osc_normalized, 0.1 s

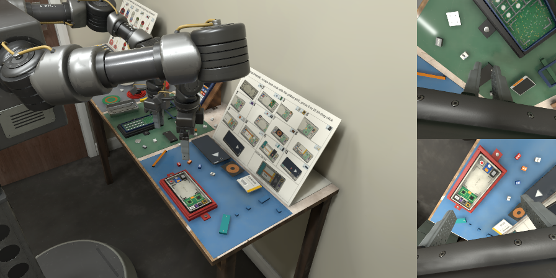R 401 -327 179, 0 0 -100, 73 69 0, 110. L 497 -30 56, 0 -1 -100, 90 43 0, 18. Base. Camera -102 -971 797, 54 60 -60, 74 -67 0

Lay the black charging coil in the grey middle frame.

[0.000, 0.000, 0.000, 0.000, 0.000, 0.000, -1.00, 0.000, 0.000, 0.000, 0.000, 0.000, 0.000, 0.66, 0.000, 0.000, 0.012]
